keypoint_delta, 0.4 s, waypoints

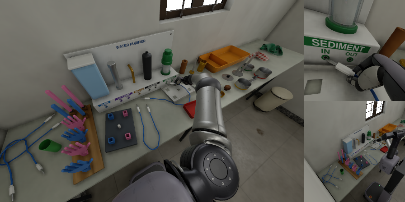R 189 601 626, -50 87 2, 6 1 100, 0, tips 12 35 102, 15 41 103, 5 36 58, -8 34 52. Base. Head -29 53. Camera 624, 0 80 60, 100 0 0

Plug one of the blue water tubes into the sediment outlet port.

R516472449513507537526507534t501500502i499501502m500500504r500500503 B500500500 E499500
